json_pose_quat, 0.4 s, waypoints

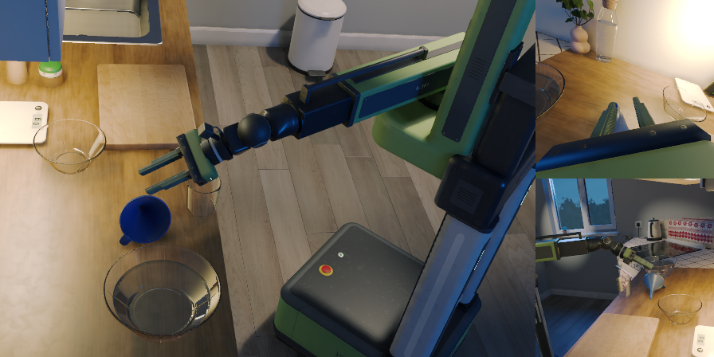R 384 781 147, 56 66 -50, 82 -38 42, 36. Camera -411 1696 1265, 36 -66 -66, -80 -58 14
{"arm": {"position": [0.384, 0.781, 0.147], "rotation": [0.087, -0.670, -0.549, -0.491], "gripper": 0.036}}

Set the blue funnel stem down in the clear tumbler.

{"arm": {"position": [0.367, 0.782, 0.149], "rotation": [-0.102, -0.763, -0.405, -0.494]}}
